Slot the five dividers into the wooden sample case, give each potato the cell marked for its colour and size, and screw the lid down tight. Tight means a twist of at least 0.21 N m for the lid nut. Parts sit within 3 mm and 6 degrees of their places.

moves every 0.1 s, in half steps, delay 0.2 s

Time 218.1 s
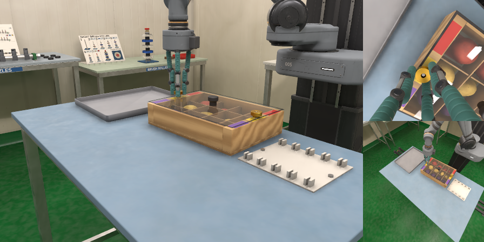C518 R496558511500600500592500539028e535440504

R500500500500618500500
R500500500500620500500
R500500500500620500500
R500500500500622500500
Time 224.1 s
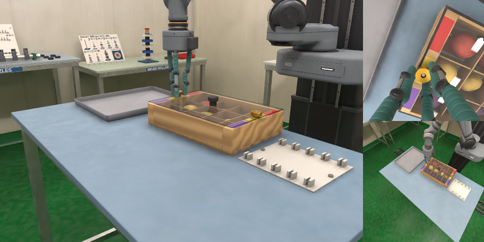C518 R496558511500600500597500523029e535440504

R500500500498620500500
R500500500498620500500
R500500500498620500500
R500500500498620500500
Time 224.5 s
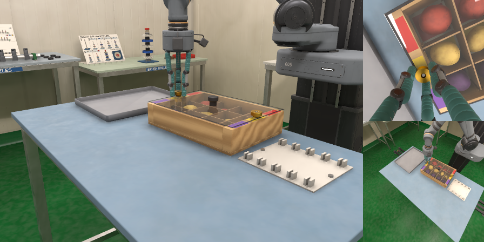C518 R496558511500600500580500440028e537442502

R500500500498620500500
R500500500498620500500
R500500500500620500500
R500500500500620500500
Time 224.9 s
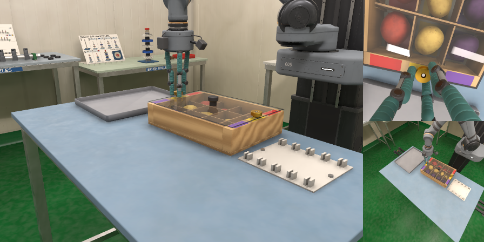C518 R496558511500600500504500400028e537443501

R500500500500620500500
R500500500500620500500
R500500500500620500500
R500500500498620500500
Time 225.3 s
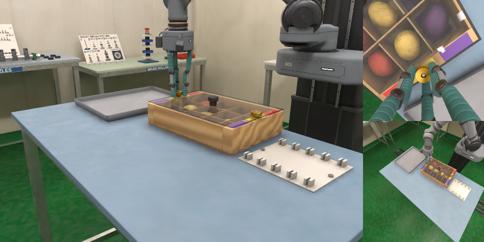C518 R496558511500600500424500435028e538444500

R500500500498620500500
R500500500500620500500e507512495
R500500500500620500500
R500500500500622500500
